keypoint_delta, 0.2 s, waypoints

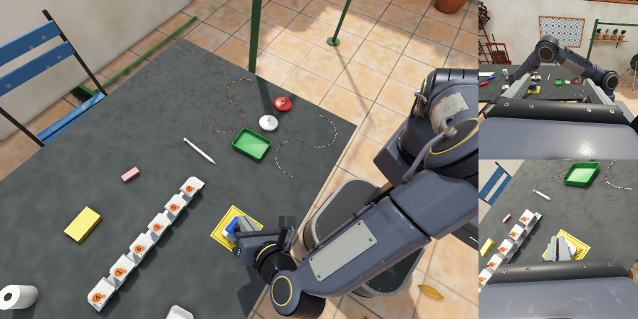R 22 607 161, -36 62 70, 92 37 15, 3. L 504 277 26, -78 7 62, 63 4 78, 110. Camera 677, 1 88 48, 100 -2 0

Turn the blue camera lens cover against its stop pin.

R496499500491494501529512500 L500500500
